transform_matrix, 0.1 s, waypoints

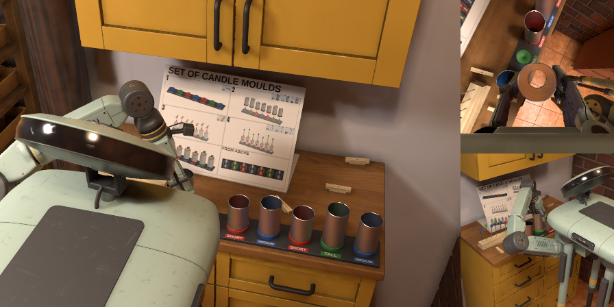R 478 -27 173, 4 -39 -92, -91 -39 13, 53. Camera -478 -339 1017, 78 16 -60, 22 -97 3
matrix: 0.410 -0.911 0.037 0.478 -0.834 -0.391 -0.389 -0.027 0.369 0.129 -0.920 0.173; gripper: 0.053

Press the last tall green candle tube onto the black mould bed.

matrix: 0.353 -0.934 0.057 0.491 -0.845 -0.344 -0.409 -0.051 0.402 0.096 -0.911 0.168; gripper: 0.041
